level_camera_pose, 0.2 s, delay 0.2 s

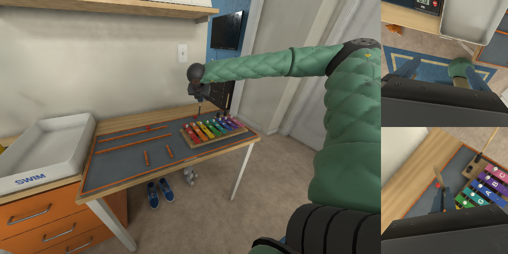R 60 287 708, 16 80 57, 96 0 -27, 7. L -656 154 203, 0 100 0, 92 0 40, 110. Base. Head -24 34. Camera 1224, 0 56 83, 100 0 0
R515572427516580557596500473007 L336538301500600500592500540110 B500500500 E500500

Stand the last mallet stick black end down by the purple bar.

R542567438503558582600500496000
